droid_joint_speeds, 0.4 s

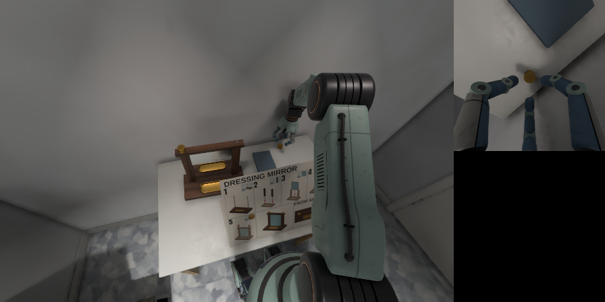R joints 26 50 74 5 48 -38, 527 -268 72, 0 0 -100, 99 15 0, 44, tips 0 -30 147, 26 15 146, -26 15 147. Torso joints 258. Base. Camera 45 188 758, 58 -18 -80, -30 -96 0

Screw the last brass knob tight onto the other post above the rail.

[0.00, 0.01, 0.00, 0.00, -0.01, -0.03, 0.69, 0.000, 0.000, 0.000, 0.000, 0.000, 0.000, 0.000, 0.000, 0.000, 0.000, 0.000, 0.000, 0.000]
